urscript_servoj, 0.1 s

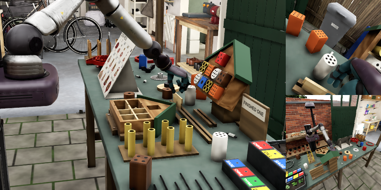R joints -41 62 -24 78 32 3 7, 676 275 86, 10 10 -99, 100 1 10, 18, tips 15 30 125, 23 63 126, 6 63 126, -10 41 66, -22 39 60. Torso joints 785. Base. Camera 158 -1192 561, 23 92 -31, 97 -23 2
servoj([-0.7218, 1.0875, -0.4243, 1.3661, 0.5589, 0.0504, 0.1202])
rq_move(207)
set_thumb([0.015, 0.030, 0.125])
set_index([0.023, 0.063, 0.126])
set_middle([0.006, 0.063, 0.126])
set_ring([-0.010, 0.041, 0.066])
set_little([-0.022, 0.039, 0.060])
set_torso([0.785])
set_base([0.000, 0.000, 0.0000])

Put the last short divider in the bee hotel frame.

servoj([-0.7091, 1.1473, -0.4052, 1.3307, 0.5629, 0.0202, 0.1269])
set_index([0.024, 0.063, 0.126])
set_middle([0.006, 0.064, 0.126])
set_little([-0.021, 0.039, 0.060])
set_base([0.000, 0.000, 0.0004])
